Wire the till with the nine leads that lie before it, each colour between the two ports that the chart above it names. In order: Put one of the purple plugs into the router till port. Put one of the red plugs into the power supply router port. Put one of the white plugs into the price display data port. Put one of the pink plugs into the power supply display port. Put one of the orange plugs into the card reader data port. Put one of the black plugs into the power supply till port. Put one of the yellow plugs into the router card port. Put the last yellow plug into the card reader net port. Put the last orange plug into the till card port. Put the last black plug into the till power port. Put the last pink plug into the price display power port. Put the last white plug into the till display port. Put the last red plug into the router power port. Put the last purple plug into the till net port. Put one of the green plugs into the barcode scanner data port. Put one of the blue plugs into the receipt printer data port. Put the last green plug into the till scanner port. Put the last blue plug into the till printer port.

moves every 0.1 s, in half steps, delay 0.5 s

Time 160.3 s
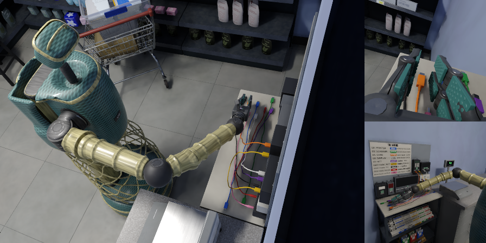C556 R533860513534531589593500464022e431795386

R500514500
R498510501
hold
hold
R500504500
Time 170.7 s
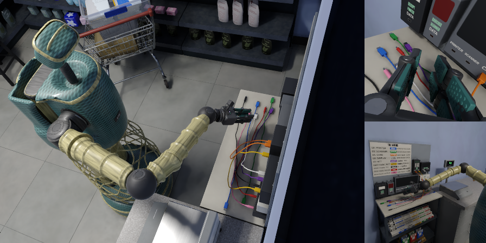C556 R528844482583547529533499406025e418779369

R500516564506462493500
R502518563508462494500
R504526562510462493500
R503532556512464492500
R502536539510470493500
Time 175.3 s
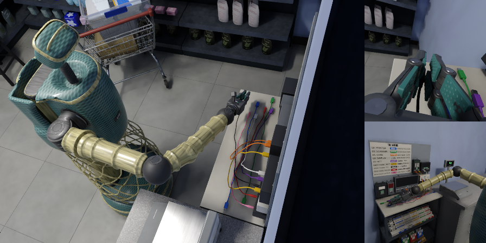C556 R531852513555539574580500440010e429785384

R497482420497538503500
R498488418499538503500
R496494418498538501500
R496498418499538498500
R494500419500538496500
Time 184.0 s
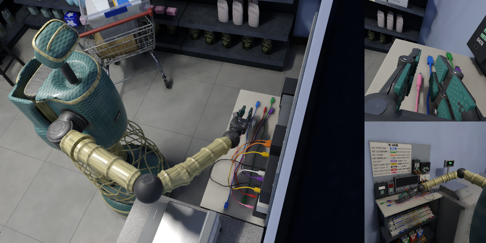C556 R530857492542531585590500456026e421795369

R497522499
R497518499
R501514502
R501508502
hold
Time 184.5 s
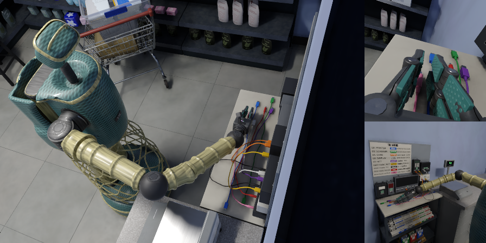C556 R533865496538531587592500460016e424802374

R498504501500500500492
R500504500498498501484
hold
hold
R500502500
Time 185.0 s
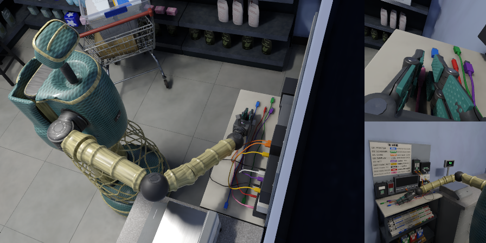C556 R533867495539531587591500460016e424805374

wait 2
R498476496
R498448490500502500500
R493424479500510500500
R486414469500518500500
R484412455500524500500
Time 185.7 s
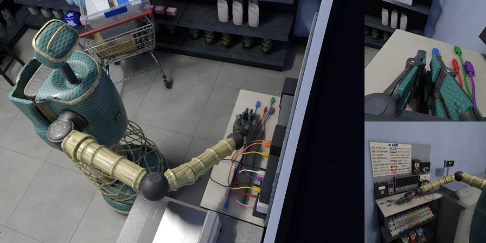C556 R533867496538532587592500460010e424804374

R480416447500528500500
R480420441500530500500
R478424437500530500500
R476426432500530500500
R475432430500532500500
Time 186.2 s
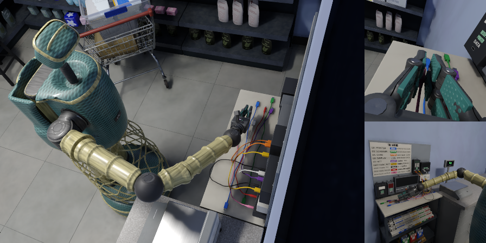C556 R531850490546532583587500451010e417789365

R475436426500532500500
R472438425500530500500e440452464
R473442422500530500500
R474446419500532500500
R474450418500532500500
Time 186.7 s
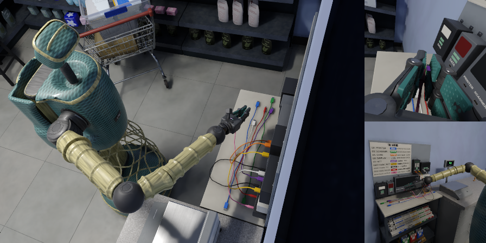C556 R524829472568531566570500428010e401775351

R474454413498532501500
R473458411498532501500
R472460409500532500500
R473466407500532500500
R475470406501532502500
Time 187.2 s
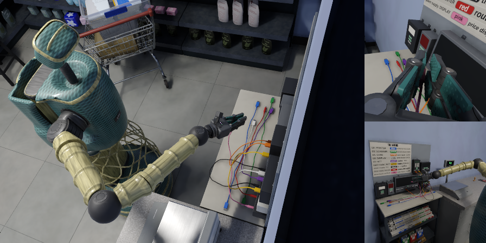C556 R517813450585531543545500411010e384765341

R475476406499530503500
R476480403498532501500
R478484403498532501500
R481490399500532500500
R484496397500532500500
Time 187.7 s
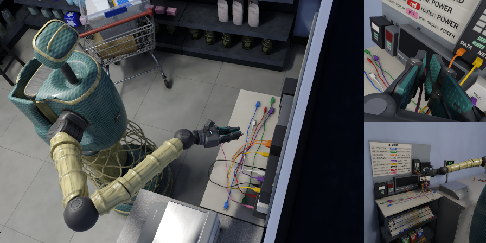C556 R509803425594531516517500401010e367759334

R489502398498532501500
R500510408498530501500
R508518422500526500500
R517522446500520500500
R520520467498512501500
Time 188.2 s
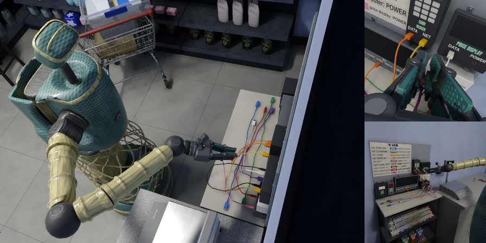C556 R502798394594531486485500401010e355758329

R514512487498506501500
hold
R501500502
hold
R506498499
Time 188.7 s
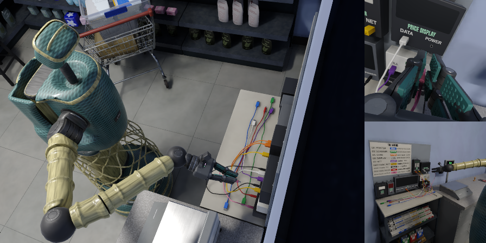C556 R504802376589532468466500406010e355760328

R526492490
R547488483
R554490480
R553494480
R541496484
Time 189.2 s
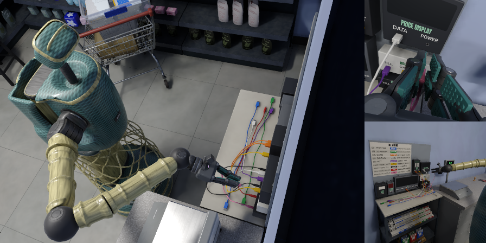C556 R505803375589532466464500407010e356760329

R530496489
R519498494
R514500498
R512500497
R512500497
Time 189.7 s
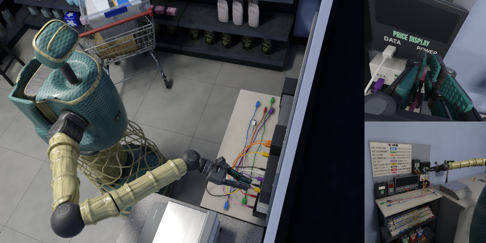C556 R517801370588532466464499407010e364759332

hold
hold
hold
R511500495499500498500
R515500495
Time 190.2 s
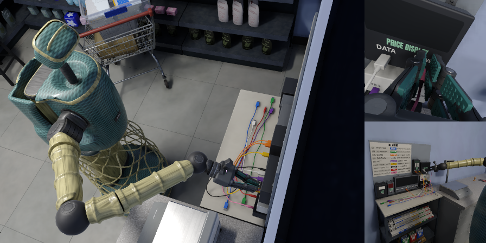C556 R522801369588532466464500407010e366759333

R519500494
R523500492
hold
R515500493
hold
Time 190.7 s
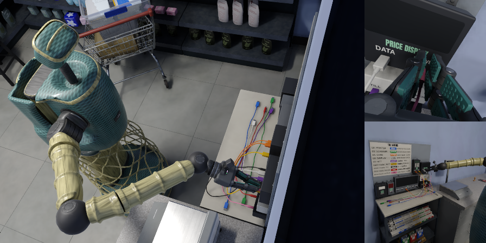C556 R523801368588533466464500407010e367759333

hold
R505500498
R498500501
hold
R498498501
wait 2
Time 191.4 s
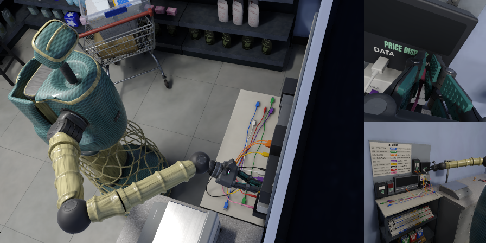C556 R524801368588533466465499407010e367759334

R498498501500500500510
hold
hold
R499500503
hold
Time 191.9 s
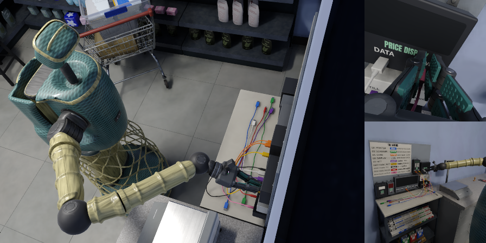C556 R524801368589532466464500407010e367759333

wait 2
R474494514500498500506
R445492529500494500500
R426490549500482500500
R420494565500472500500
R426504578500466500500
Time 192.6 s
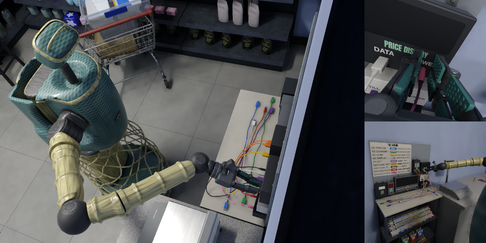C556 R523801368589532466464500407020e367759333

R434512587500464500500
R444516594500464500500
R451522599500462500500
R460528601500462500500
R472534603502464499500
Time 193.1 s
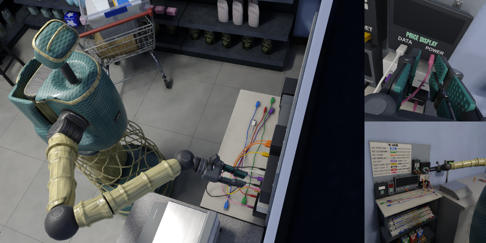C556 R506800380593532480479499402026e351760327

R484540606502464499500
R491544607501462502500
R503544604500462500500
R515546601500462500500
R527552598500462500500
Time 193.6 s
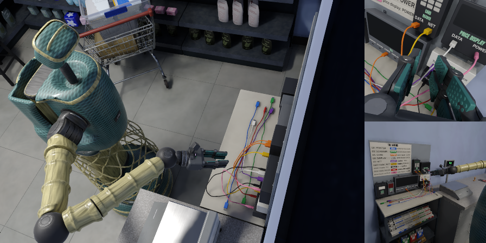C556 R492806408594531514515499401026e347765324

R536552594500462500500
R544552588500464500500
R553552583500464500500
R560554578500464500500
R564554572502464499500
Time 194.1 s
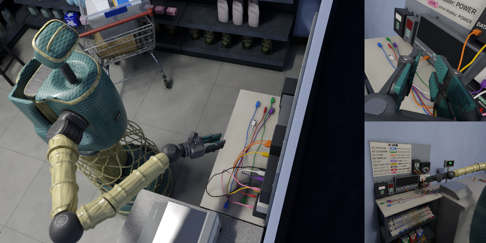C556 R493817433585532542544499410026e363770328

R567554566502464499500
R572556562500464500500
R575556558500464500500
R575556554500466500500e593546579
R569558546499468498500e584550578
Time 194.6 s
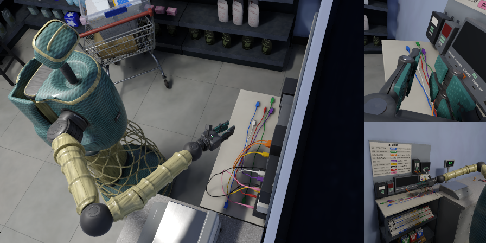C556 R507832456567532567571499430026e387778339

R559556537499470498500e575550578
R540548526500478500500
R524538515500486500500
R510518507
R503506501500498500500
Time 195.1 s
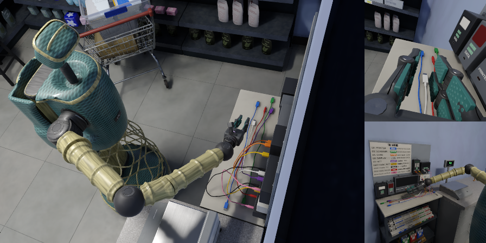C556 R527847471540532586591500458026e413788360

hold
hold
hold
R508516518500510500495
R516534535500518500500
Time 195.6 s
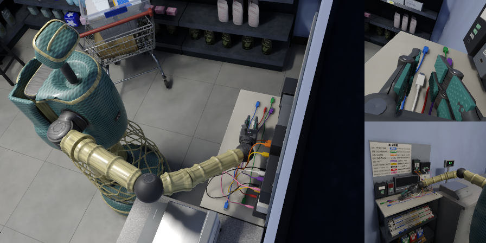C556 R535857476526531591596500473026e421795370

R511540528
R504532509
R499526498
R499520498
R501514502
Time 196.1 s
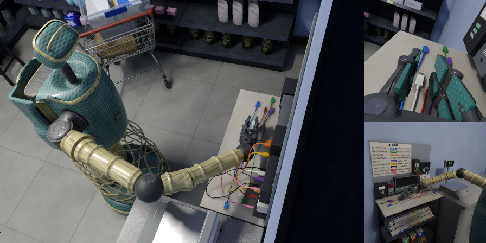C556 R537861480531531590594500467021e422798371

R501508502
R501508502500502500479
hold
hold
R501508502
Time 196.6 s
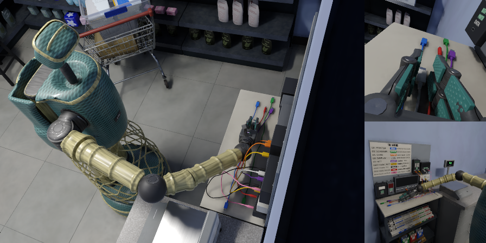C556 R537867481533531589594500465021e423802372

hold
hold
hold
R499492498496508500500
R498476495492516501500
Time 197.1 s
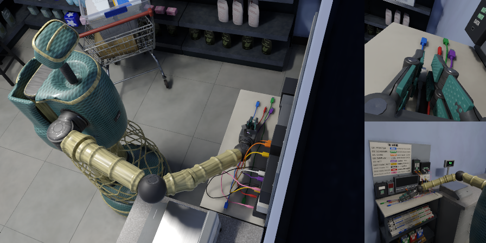C556 R537867481534531589594500465015e423803371

R495466489491526504500
R491464484490534507500
R489470481490536507500
R487476477490536507500
R487480475492536506500
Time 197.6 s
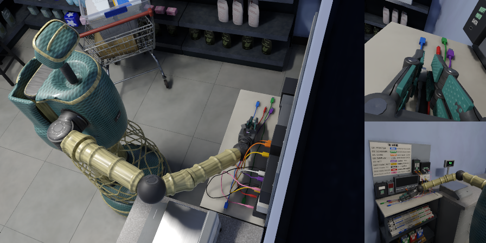C556 R537865480539533586591499459015e421799370

R485482472492536506500
R484484470494538507500
R484484470496538506500
R484488470497538503500e488478492
R486490469498538501500
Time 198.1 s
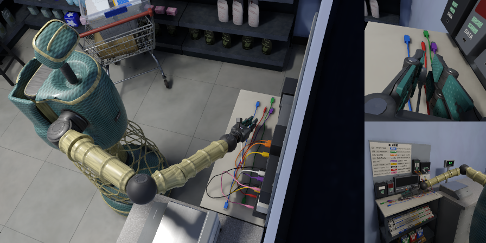C556 R534857474562543566573500432015e415783364

R485492467500538500500
R485492467500538500500
R485494467501538497500
R486496469500538496500
R487496466499538494500
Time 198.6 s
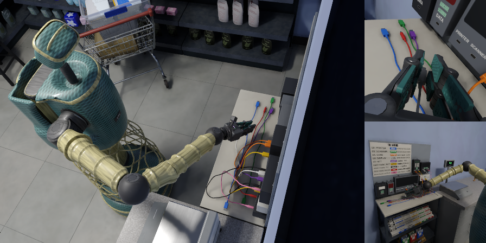C556 R530854465579547539544500410015e411776361

R489496466500538491500
R491498467500538489500
R493500466499538487500
R497500464497538488500
R502500466497536488500
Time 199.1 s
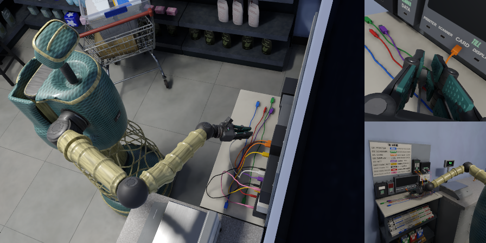C556 R525852455589545509510500400015e410779359

R510500469498532490500
R517500475497524493500
R514500487498514495500
hold
hold
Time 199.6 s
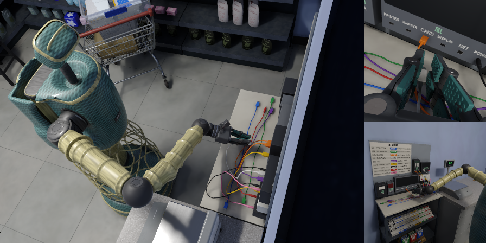C556 R524851445591535477476500403015e414785363

hold
R528496489
R554490480e508492512
R562492476
R556494479
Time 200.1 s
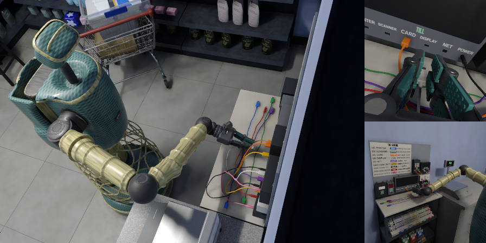C556 R526851442589531466464500407015e417787366

R545498482
R534498487
R523498492
R515498495
R512500497
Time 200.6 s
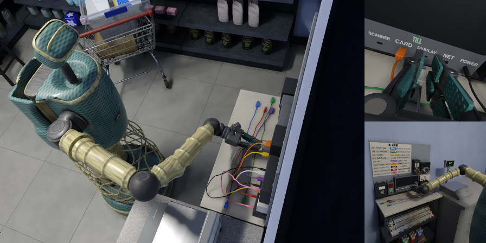C556 R540850437589531466464500407015e419786368

R511500495
hold
hold
hold
R512502497
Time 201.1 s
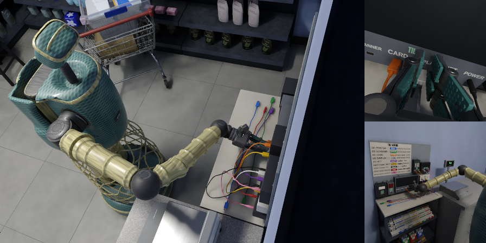C556 R544850435589532466464500407015e420787369

R515502495
R519502494
R523502492
hold
hold
R505500498
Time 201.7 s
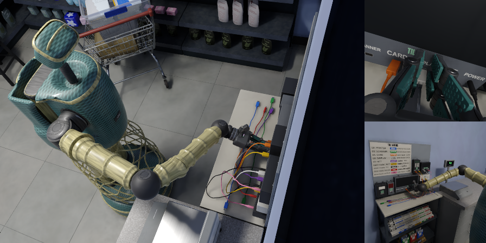C556 R545850434588532466464499407015e420787370

R498500501
R496500502
hold
hold
R498500501501500502510
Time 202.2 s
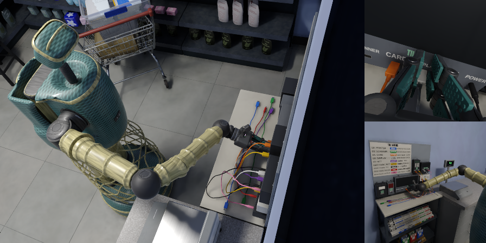C556 R546850434588533466464499407015e420787370

hold
hold
hold
hold
hold
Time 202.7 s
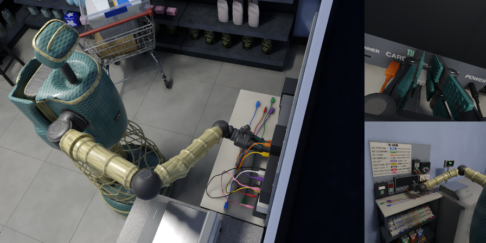C556 R546850434589531466464500407016e420787370

R480490514
R461484524500498500500
R458482532502486504500
R466484535502472510500
R473486541503466512500
R478490548503466512500
